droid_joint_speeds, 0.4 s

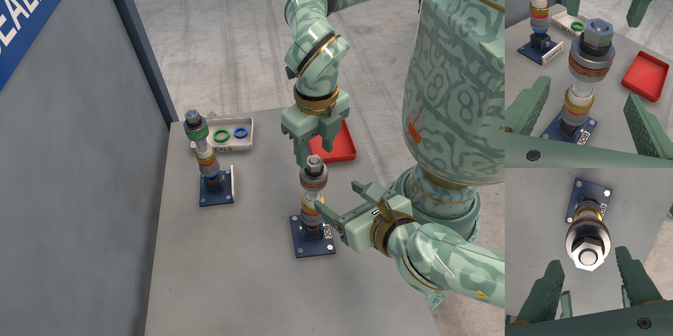R joints 100 -11 -80 69 -133 123 102, 437 123 1080, -1 1 -100, -90 -43 0, 52. L joints 103 81 -118 124 155 -29 108, 411 198 1030, 30 -86 -43, -95 -33 0, 74. Torso joints 341. Base. Camera 564 537 1562, -1 -65 -76, -98 15 -12

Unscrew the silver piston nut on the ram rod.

[-0.11, 0.01, -0.04, 0.02, -0.04, -0.09, 0.05, 0.53, 0.00, 0.00, 0.00, 0.00, 0.00, 0.00, 0.00, 0.33, 0.000, 0.000, 0.000, 0.000]
